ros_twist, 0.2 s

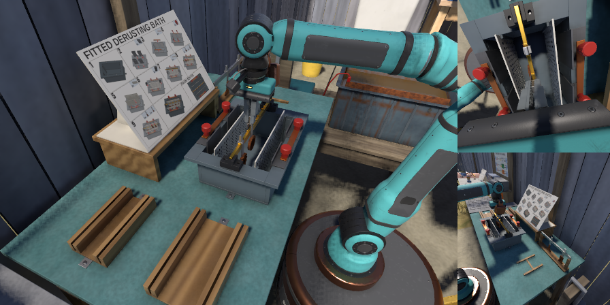R 458 155 197, 0 0 -100, 99 12 0, 5. Base. Camera 165 759 639, 39 -65 -65, -86 -52 0

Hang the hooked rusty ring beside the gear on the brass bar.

twist: {linear: {x: 0.005, y: 0.001, z: -0.034}, angular: {x: 0.00, y: 0.00, z: 0.00}}
gripper: {position: 0.000}
cmd_vel: {linear: {x: 0.000, y: 0.000}, angular: {z: 0.00}}
